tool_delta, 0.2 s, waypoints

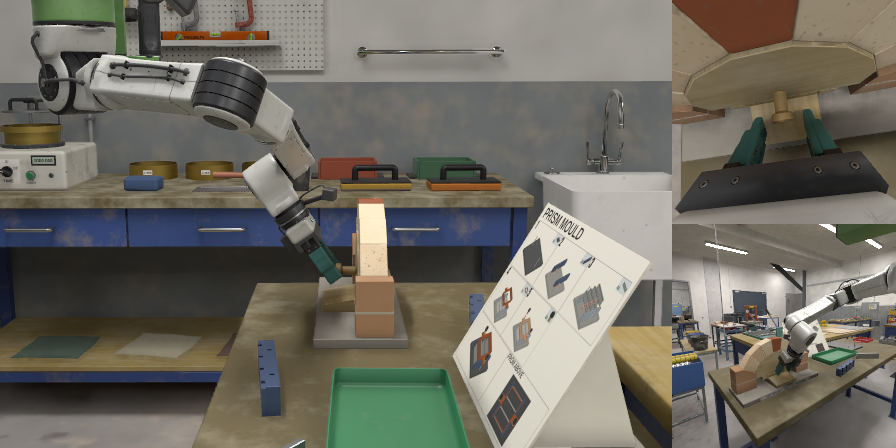R -7 383 1550, 57 82 0, -1 0 -100, 52. Base. Camera 1287, 0 18 98, 100 0 0

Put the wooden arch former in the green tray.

R504501519500500500500 B500500500
